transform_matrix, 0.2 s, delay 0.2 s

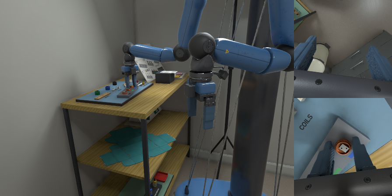R 398 -454 905, 0 0 -100, -94 -33 0, 36. L 288 215 939, 0 0 -100, 0 100 0, 94. Base. Camera 578 749 1200, -21 -93 -30, -97 24 -5
right matrix: 0.331 -0.944 0.001 0.398 -0.944 -0.331 -0.003 -0.454 0.004 0.000 -1.000 0.905; gripper: 0.036
left matrix: -1.000 0.000 0.000 0.288 0.000 1.000 0.000 0.215 0.000 0.000 -1.000 0.939; gripper: 0.094
base: 0.000 0.000 0.000

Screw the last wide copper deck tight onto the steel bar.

right matrix: 0.626 -0.780 0.001 0.398 -0.780 -0.626 -0.003 -0.454 0.003 0.001 -1.000 0.905; gripper: 0.025
